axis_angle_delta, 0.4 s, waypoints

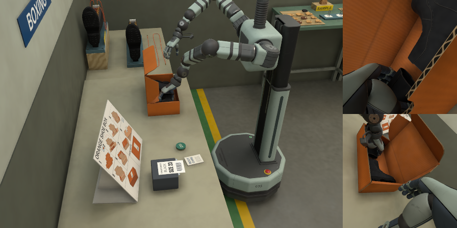R 510 -237 948, 7 6 -100, 77 63 9, 77, tips 12 -5 104, 18 84 106, 4 84 105, -10 84 102. L 579 55 799, 0 18 -98, -100 -1 0, 42, tips 12 -11 104, 17 -67 105, 3 -65 105, -10 -73 102. Base. Camera 728 1698 1890, -9 -81 -58, -99 12 -1

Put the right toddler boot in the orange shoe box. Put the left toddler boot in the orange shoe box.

right position: 0.0 0.0 0.0; gripper: 7.7; thumb: 0.0 0.0 0.0; index: 0.0 0.0 0.0; middle: 0.0 0.0 0.0; ring: 0.0 0.1 0.0
left position: 0.0 0.0 0.0; rotation: 0.92 -0.39 0.03 0.1; gripper: 2.9; thumb: 0.0 -0.2 0.0; index: 0.0 0.1 0.0; ring: 0.0 0.1 0.0
base: 0.0 0.0 0.0
